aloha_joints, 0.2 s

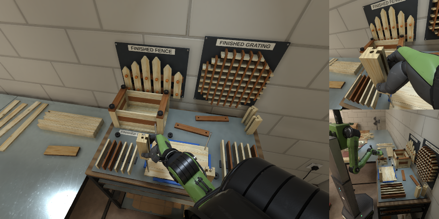R joints -23 10 138 -58 70, 416 -166 1105, 52 50 -69, 70 -71 2, 33, tips 16 21 124, 24 69 126, 5 69 126, -10 43 56. Torso joints 917. Base. Head -35 47. Camera 116 -46 1672, 56 -39 -73, -58 -82 0
[-0.407, 0.176, 2.404, -1.006, 1.224, 0.34, 0.016, 0.021, 0.124, 0.024, 0.069, 0.126, 0.005, 0.069, 0.126, -0.010, 0.043, 0.056, 0.917, 0.000, 0.000, 0.000, -0.613, 0.819]

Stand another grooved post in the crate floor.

[-0.407, 0.162, 2.386, -0.996, 1.219, 0.19, 0.017, 0.039, 0.120, 0.023, 0.060, 0.124, 0.006, 0.061, 0.122, -0.010, 0.043, 0.056, 0.917, 0.000, 0.000, 0.000, -0.613, 0.819]
